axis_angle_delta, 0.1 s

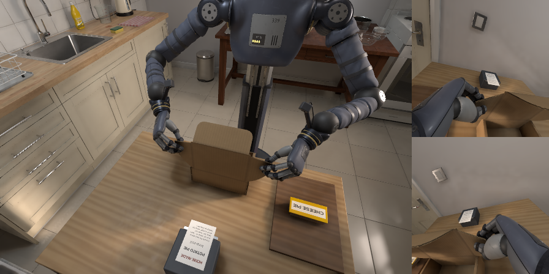R 561 -221 167, 24 78 -58, 95 -30 0, 0, tips 15 40 124, 21 53 125, 4 53 125, -12 53 122, -27 51 109. L 585 56 166, 11 -81 -58, -99 -13 -1, 0, tips 15 -40 124, 22 -53 125, 4 -53 125, -13 -53 122, -28 -50 109. Camera 1024 -12 680, -70 -18 -69, -24 97 -1

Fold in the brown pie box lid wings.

right position: -0.6 0.3 -0.1; rotation: 0.02 -0.02 -1.00 9.8; thumb: 0.1 1.7 -0.7; index: -0.1 -0.8 -0.4; middle: 0.1 -0.6 -0.3; ring: 0.0 -0.4 -0.2; little: 0.0 0.0 0.0
left position: -0.7 -0.3 0.1; rotation: -0.04 0.04 1.00 10.0; thumb: 0.2 -1.8 -0.8; index: -0.2 1.0 -0.5; middle: 0.0 0.5 -0.2; ring: 0.1 0.4 -0.2; little: 0.0 -0.1 0.0
